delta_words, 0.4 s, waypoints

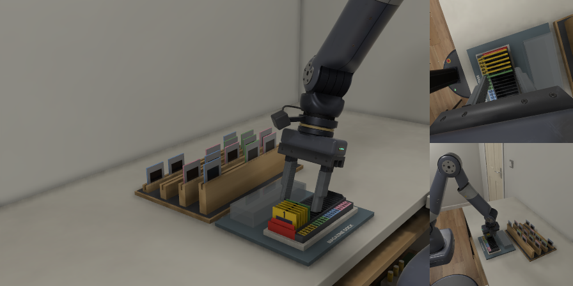R 143 391 793, -22 95 -22, -72 0 69, 56. Base. Camera 458, -1 33 94, 100 3 0

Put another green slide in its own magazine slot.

R up 14 away 1 tipaway 0 B500500500
